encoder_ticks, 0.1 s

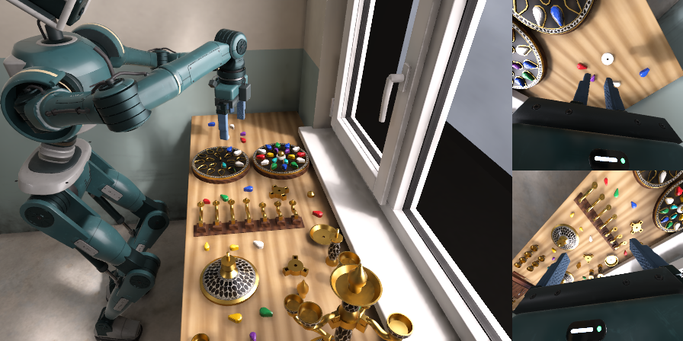R joints 110 38 -95 87 -75 99 -108, 498 -195 1051, -1 0 -100, 39 92 -1, 110. L joints 50 52 -45 91 -114 100 -119, 487 344 843, 1 -1 -100, -56 83 -1, 26. Torso joints 349. Base. Camera 493 -1056 1505, 6 82 -57, 100 -7 0
3299,2483,970,3037,1199,3172,817,110,2615,2640,1532,3082,756,3184,697,26,349,0,0,2048

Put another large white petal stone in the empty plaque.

3299,2484,970,3039,1199,3171,819,110,2615,2640,1532,3082,755,3185,698,26,349,9,-21,2117
